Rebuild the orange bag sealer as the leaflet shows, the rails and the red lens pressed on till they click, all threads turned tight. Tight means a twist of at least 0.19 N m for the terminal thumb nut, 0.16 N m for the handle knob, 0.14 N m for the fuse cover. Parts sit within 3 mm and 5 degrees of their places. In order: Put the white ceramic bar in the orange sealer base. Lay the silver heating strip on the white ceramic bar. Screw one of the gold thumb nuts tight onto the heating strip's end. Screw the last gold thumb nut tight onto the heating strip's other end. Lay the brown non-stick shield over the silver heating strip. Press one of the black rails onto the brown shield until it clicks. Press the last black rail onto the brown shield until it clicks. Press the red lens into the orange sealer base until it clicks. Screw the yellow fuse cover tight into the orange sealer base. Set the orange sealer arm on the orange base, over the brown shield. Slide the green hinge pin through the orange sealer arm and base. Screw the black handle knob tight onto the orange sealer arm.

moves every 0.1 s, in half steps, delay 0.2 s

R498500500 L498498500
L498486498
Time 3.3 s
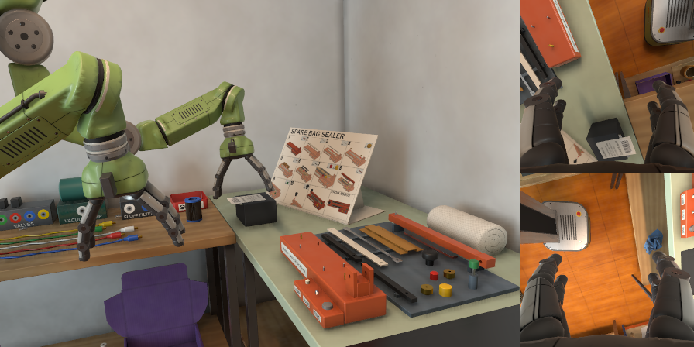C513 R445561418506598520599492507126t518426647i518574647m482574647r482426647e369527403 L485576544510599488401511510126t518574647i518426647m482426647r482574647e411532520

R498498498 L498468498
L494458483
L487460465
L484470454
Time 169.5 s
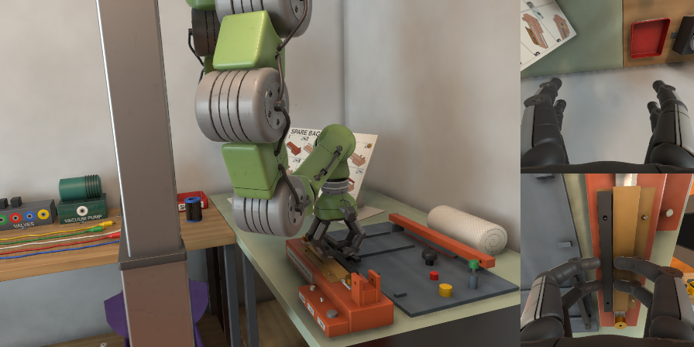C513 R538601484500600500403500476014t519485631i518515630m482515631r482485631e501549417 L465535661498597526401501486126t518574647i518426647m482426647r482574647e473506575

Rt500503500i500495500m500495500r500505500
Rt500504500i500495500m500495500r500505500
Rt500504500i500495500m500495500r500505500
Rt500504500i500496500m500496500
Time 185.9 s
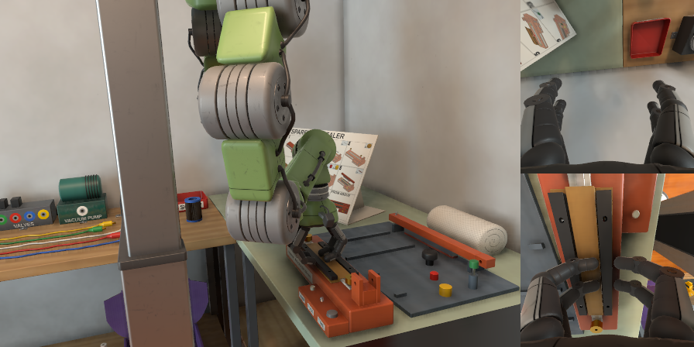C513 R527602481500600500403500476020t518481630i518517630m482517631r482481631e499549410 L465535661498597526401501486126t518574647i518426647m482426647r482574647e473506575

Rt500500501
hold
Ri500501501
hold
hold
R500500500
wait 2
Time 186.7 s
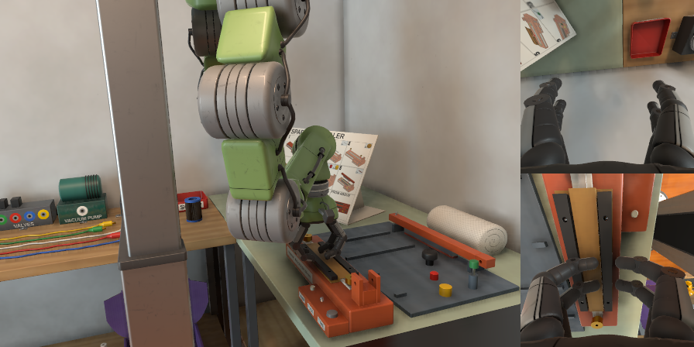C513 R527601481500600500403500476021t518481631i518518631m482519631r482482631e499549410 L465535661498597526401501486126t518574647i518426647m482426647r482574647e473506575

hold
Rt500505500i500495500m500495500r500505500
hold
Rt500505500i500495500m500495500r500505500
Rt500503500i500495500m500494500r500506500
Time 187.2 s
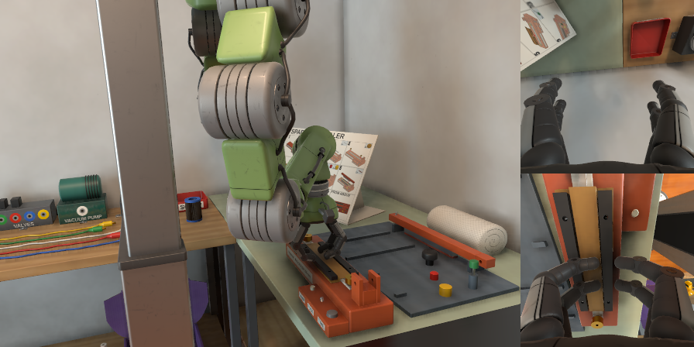C513 R527601482500600500403500476016t518484631i518516631m482517631r482484631e499549410 L465535661498597526401501486126t518574647i518426647m482426647r482574647e473506575

Rt500503500i500495500m500494500r500505500
Rt500503500i500495500m500494500r500506500
Rt500504500i500494500m500494500r500506500
Rt500504500i500495500m500495500
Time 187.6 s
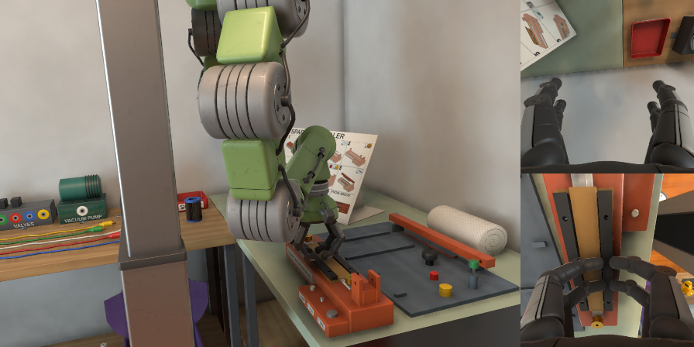C513 R527601482500600500403500476006t518489631i518510631m482510631r482490631e499549410 L465535661498597526401501486126t518574647i518426647m482426647r482574647e473506575

Rt500504499r500503499
Rt500500499i500499499m500498498
R499504497t500506496i500489494m500489493r500512493
R499512497t500503498i500494496m500493496r500507496
R499518497t500505497i500491495m500490494r500510494
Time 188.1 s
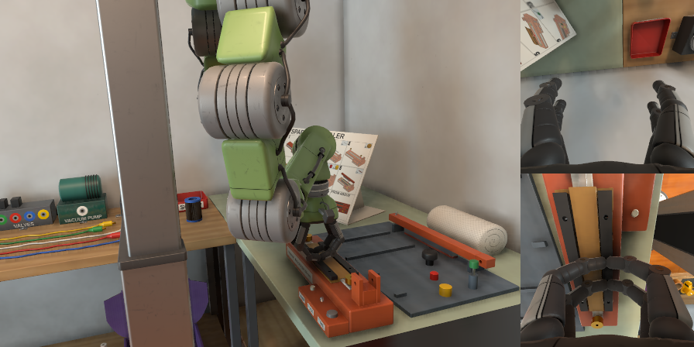C513 R527601482500600500403500476000t518493631i518506632m482506632r482493632e499549410 L465535661498597526401501486126t518574647i518426647m482426647r482574647e473506575

R499522496t500501499i500497498m500495498r500504498
R499528496t500510494i500485490m500483489r500517489
R499534496t500517487i500475479m500472478r500527478
R499536496t500521483i500470472m500467470r500532470
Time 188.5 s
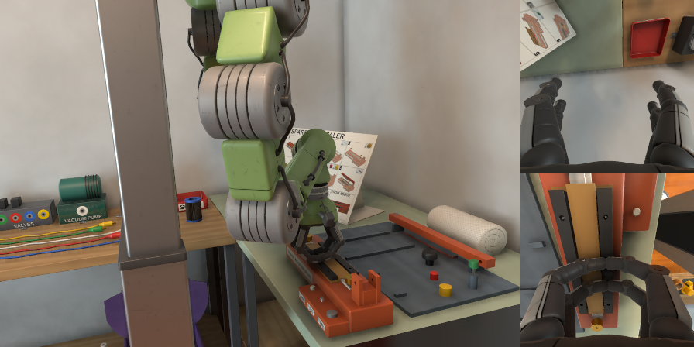C513 R527603482500600501403500476000t518493629i518504629m482506630r482494630e499549410 L465535661498597526401501486126t518574647i518426647m482426647r482574647e473506575

Ri500470474m500468472r500532472
Rt500520485m500468473
hold
hold
R500516494
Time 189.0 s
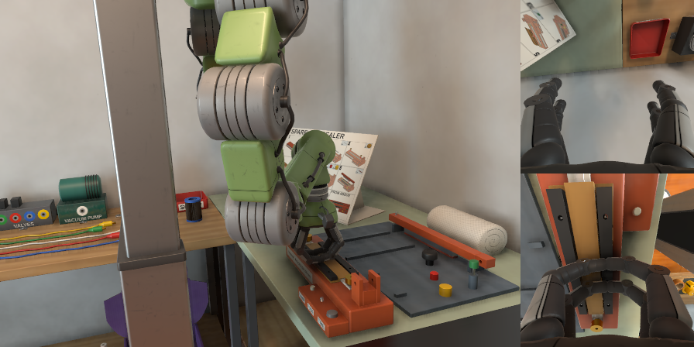C513 R527603482500600502403501476000t518494627i518504628m482505628r482495628e499550410 L465535661498597526401502486126t518574647i518426647m482426647r482574647e473506575

R502498494
R513476494497502501500i500470473
R524458492498506499500i500470472m500468470r500532470
R527458490500508500500r500532469
R524468492500508500500
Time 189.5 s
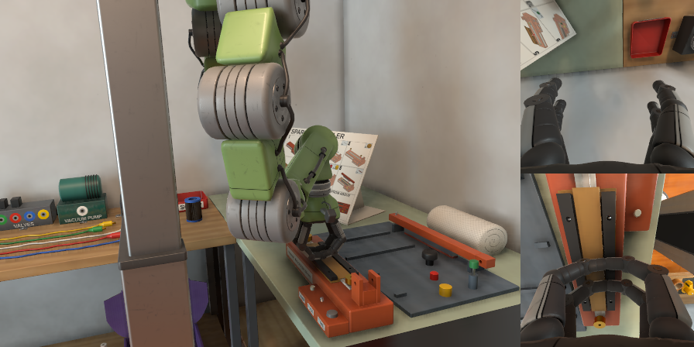C513 R529600482500600500403500477000t518494629i518504629m482505630r482495630e499549410 L465535662498597526401501486126t518574647i518426647m482426647r482574647e472507575

R515484495
R503496497
hold
R500500500500502500500t501517486i500474476m500472474r500528474
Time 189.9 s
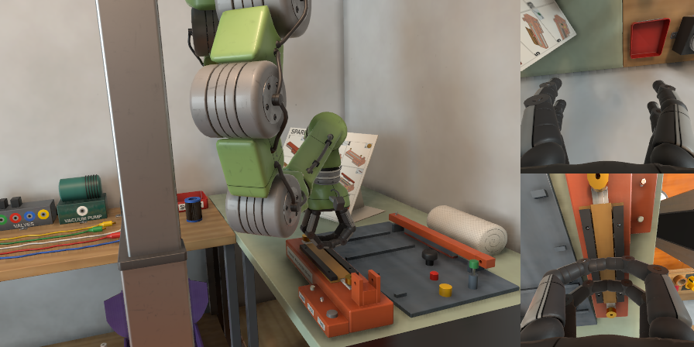C513 R533594480500600500402500481000t518494629i518504629m482505630r482495630e499548413 L465535661498597526401501486126t518574647i518426647m482426647r482574647e473506575

Rt501513489i500478482m500477480r500524480
Rt500509492i500484487m500482485r500519485
Rt500507494i500489491m500488490r500512490
Rt500499503i500496501m500494499r500507499
Rt500479516i500522518m500519516r500481516
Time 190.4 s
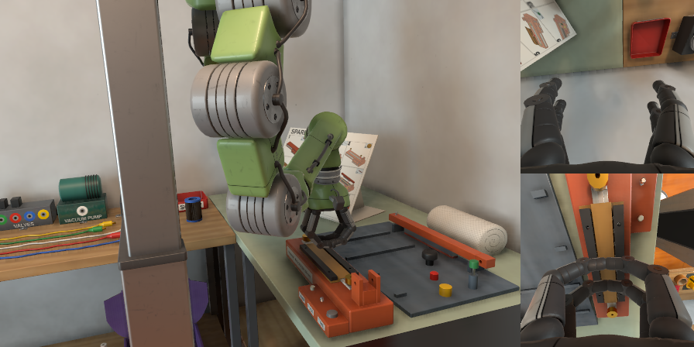C513 R533594480500600500402500482000t518493628i518503628m482505630r482495630e499548413 L465535661498597526401501486126t518574647i518426647m482426647r482574647e473506575

Rt500452521i500555522m500552521r500448521
Rt500440512i500564513m500565512r500435512
Rt500455501i500546500
Rt500478496i500525495m500526495r500475495
Rt500492498m500510497
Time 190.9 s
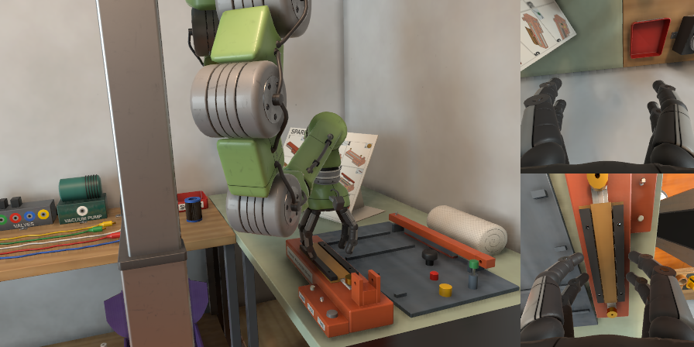C513 R533594480500600500402500482089t518447651i518551652m482551652r482449652e499548413 L465535661498597526401501486126t518574647i518426647m482426647r482574647e473506575

Rt500498499i500504498m500503498
Rt500503499i500497499m500497499r500502499
R506498496t500510500i500491500m500491500r500509500
R515498495500504500500t500512500i500489499m500489500r500512499
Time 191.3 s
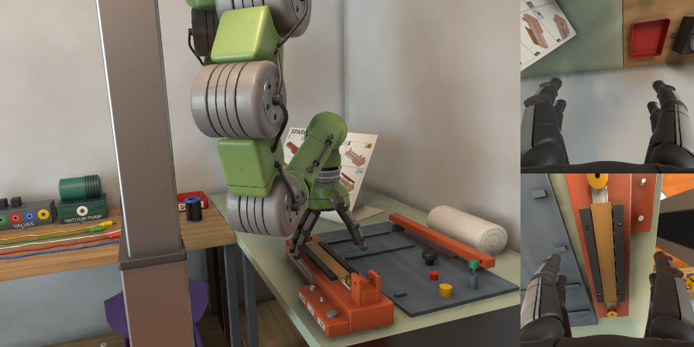C513 R533594480500600500402500482126t518424647i518575647m482575647r482425647e499548413 L465535661498597526401501486126t518574647i518426647m482426647r482574647e473506575

R521500495500508500500t500511500i500490499m500489500r500509499
R525500494500508500500t500508499i500490499m500489499r500510499
R532498492500510500500t500506500i500488500m500489500r500511500
R539498492500512500500t500505500i500488500m500489500r500512500
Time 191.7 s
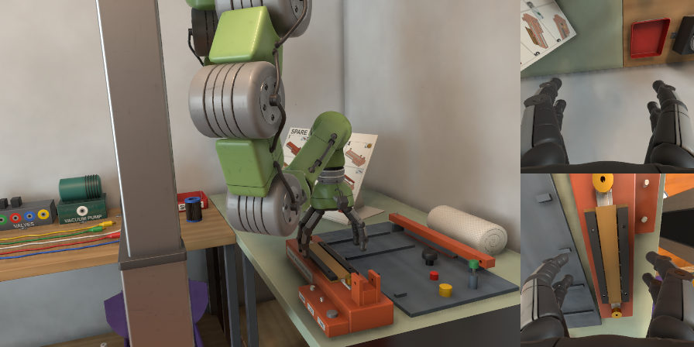C513 R536594480500600500401500485109t518438647i518563647m482563647r482437647e499548414 L465535661498597526401501486126t518574647i518426647m482426647r482574647e473506575

R543498492500512500500t500506500i500488500m500488500r500512500
R546498489500514500500t500507500i500488500m500488500r500512500
R548498489500514500500t500508500i500488500m500488500r500512500
R548500491500514500500t500508500i500488500m500488500r500512500
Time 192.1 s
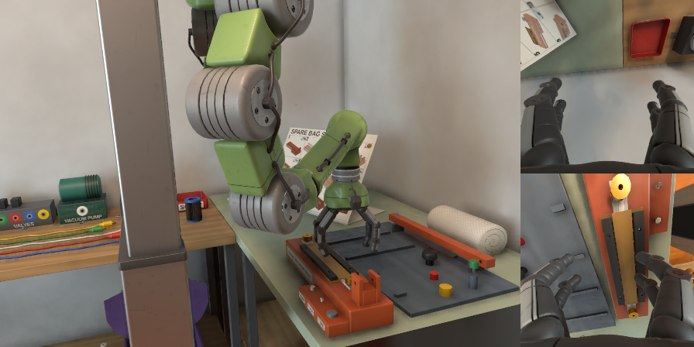C513 R544594479499600500400499493087t518446647i518548646m482549647r482451647e501548417 L465535661498597526401501486126t518574647i518426647m482426647r482574647e473506575

R548500491501514498500t500509500i500488500m500488500r500512500
R546502489501514498500t500509500i500488500m500488500r500512500
R546502489501516498500t500510500i500488500m500488500r500512500
R546502491500516500500t500512500i500495500m500495500r500505500
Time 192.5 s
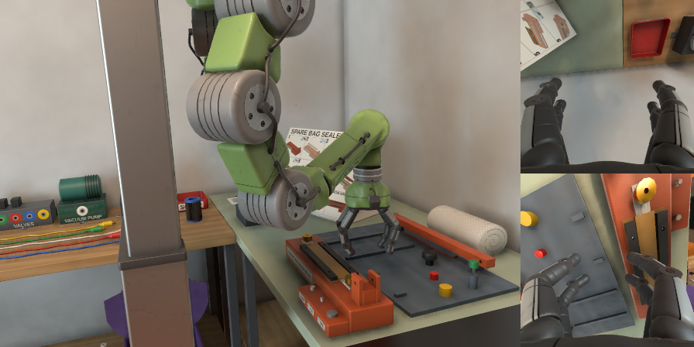C513 R555594477499600500400499504062t518456647i518534647m482534647r482466647e504548422 L465535661498597526401501486126t518574647i518426647m482426647r482574647e473506575

R546504491500514500500t500512500i500495500m500495500r500505500
R546504491499514497500t500512500i500496500m500496500r500504500
R546506491499514497500t500502500i500494499m500494499r500506499
R546508491501514498500t500508497i500484495m500483495r500517495
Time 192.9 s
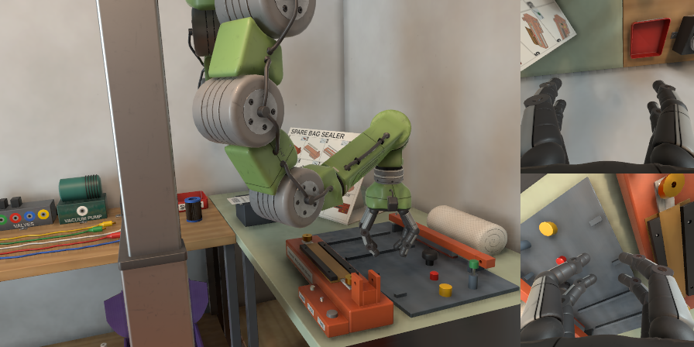C513 R566595475498600501401498516038t518470647i518524647m482524647r482475647e509548426 L465535661498597526401501486126t518574647i518426647m482426647r482574647e473506575

R546508491501514498500t500501500i500499500m500499500r500501500
R546508491500514500500t500510498i500491497m500491497r500509497
R546508489501514498500t500500501i500508502m500508502r500492502
R544508490499514497500t500499501
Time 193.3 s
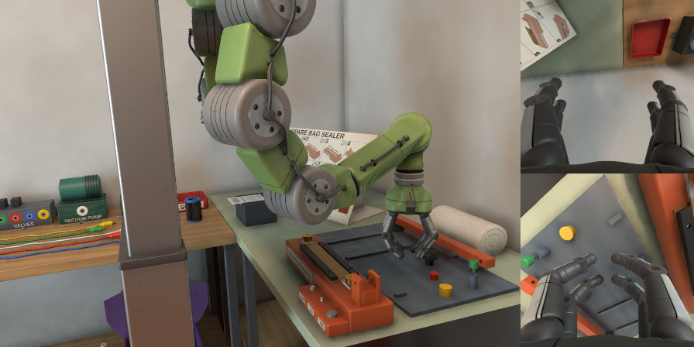C513 R576596473499600500404499527019t518479645i518513644m482513644r482487644e515548429 L465535661498597526401501486126t518574647i518426647m482426647r482574647e473506575

R539508492499512497500
R532510492501510498500i500503501r500497501
R524514493501508498500
R513518494500506500500
